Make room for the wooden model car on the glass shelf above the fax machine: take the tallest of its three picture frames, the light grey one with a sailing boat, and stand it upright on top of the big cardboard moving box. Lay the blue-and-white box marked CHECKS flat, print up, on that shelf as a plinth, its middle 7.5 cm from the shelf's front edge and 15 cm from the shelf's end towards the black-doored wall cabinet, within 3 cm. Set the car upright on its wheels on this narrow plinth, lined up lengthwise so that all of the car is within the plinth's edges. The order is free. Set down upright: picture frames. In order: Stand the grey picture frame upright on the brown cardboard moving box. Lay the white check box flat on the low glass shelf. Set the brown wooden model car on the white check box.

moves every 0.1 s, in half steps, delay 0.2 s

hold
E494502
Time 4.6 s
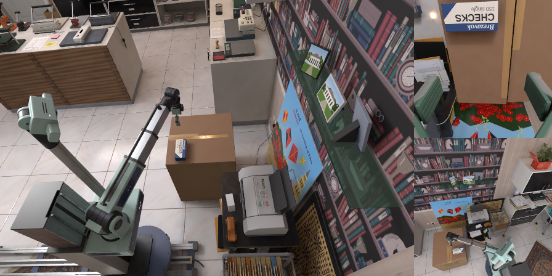C551 R427782522500600500500500600096e417732500

E481506
E471509
E474508
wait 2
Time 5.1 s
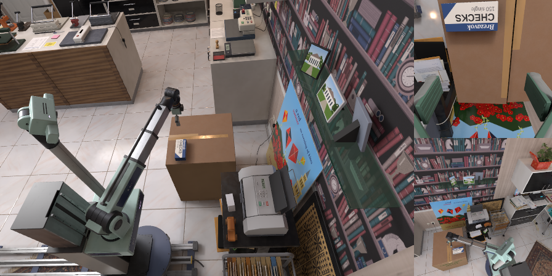C551 R427782522500600500500500600096e417732500

hold
hold
hold
hold
hold
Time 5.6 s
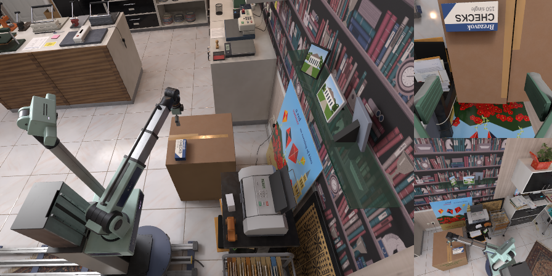C551 R427782522500600500500500600096e417732500

R500496500
R500486500e500486500
R500472500e500472500
R500458500e500458500
R500446500e500446500
R500438500e500438500
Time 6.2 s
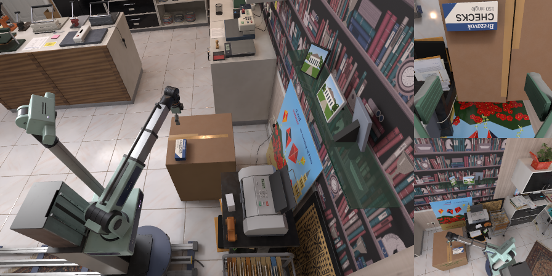C551 R427778522500600500500500600096e417728500

R500436500e499438502
R500438500e499440502
R500446500e500446500
R500448500e500448500
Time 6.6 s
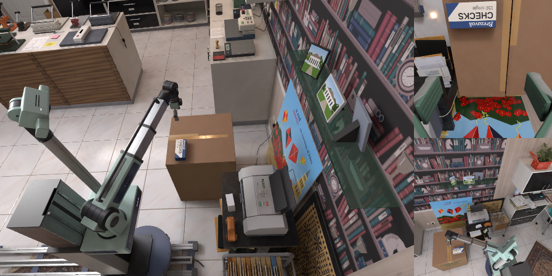C551 R427767522500600500500500600096e417717500

R500450500e500448500
R500448500e500448500
R500448500e500448500
R500448500e500448500
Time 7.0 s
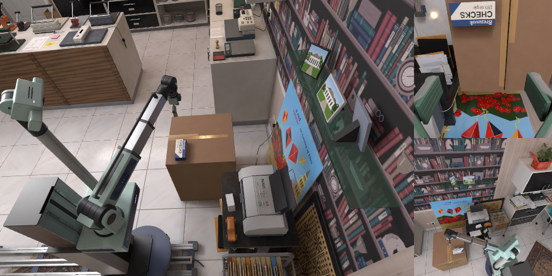C551 R427758522500600500500500600096e417708500

R500448500e500448500
R500448500e500448500
R500450500e500450500
R500450500e500450500
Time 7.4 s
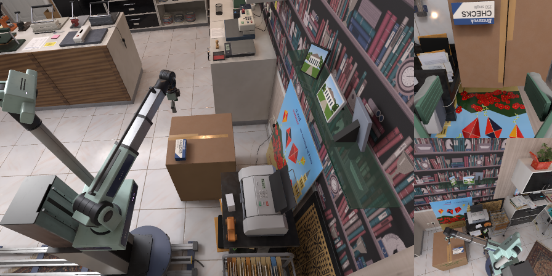C551 R427749522500600500500500600096e417699500

R500450500e500450500
R500454500e500454500
R500464500e500462500
R500478500
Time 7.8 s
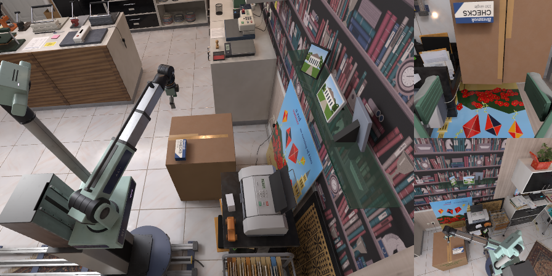C551 R427740522500600500500500600096e417690500

R500490500
hold
hold
hold
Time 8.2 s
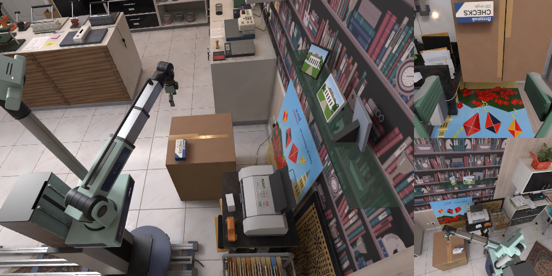C551 R427738522500600500500500600096e417688500

B504500500
B515500500
B531500500
B544500500
B554500500
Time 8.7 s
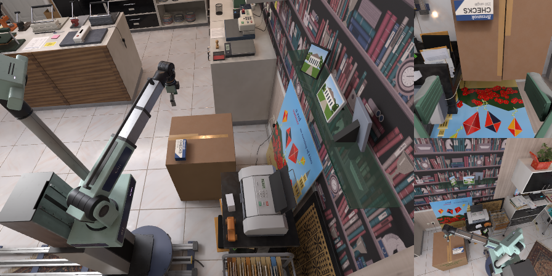C551 R433738522500600500500500600096e423688500

B558500500
B558500500
B554500500
B546500501
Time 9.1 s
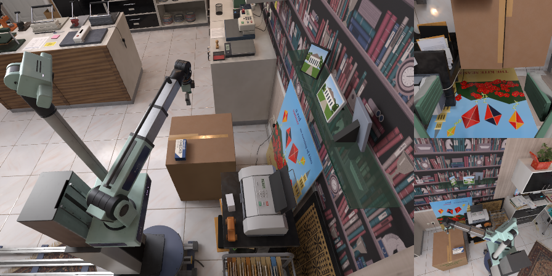C551 R458738522500600500500500600096e447688500

B533500501
B516500500
hold
hold
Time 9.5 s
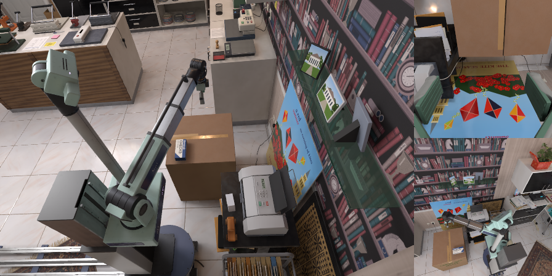C551 R474738522500600500500500600096e463688500

hold
hold
hold
hold
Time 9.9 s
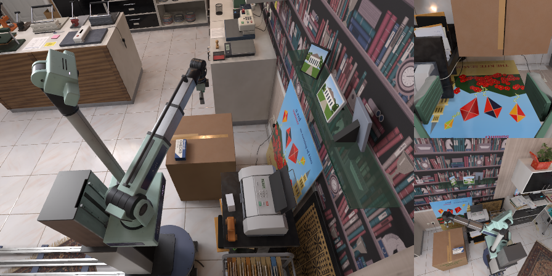C551 R472738522500600500500500600096e462688500

R511490490502504501500
R523480477504508502496
R543462458505516502500
R558450443505522502493
R574434426507528503500
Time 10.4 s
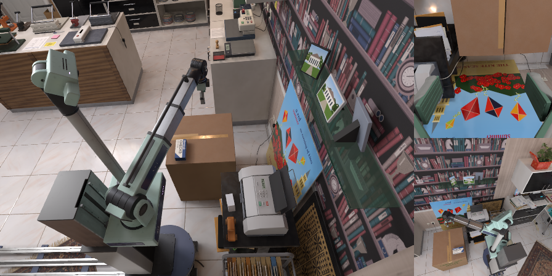C551 R475736520500600501503499600092e465685496

R586424414509532504496
R595418404511536505500
R598414401512538503496
R600414402512538503500
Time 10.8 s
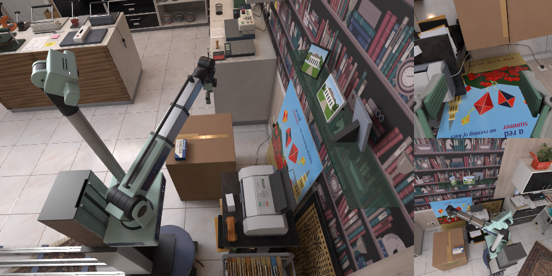C551 R488724507498600506520494598085e478675481

R600414402512536503497
R599414404511536505500
R600414402511536505496
R598414401512536503500
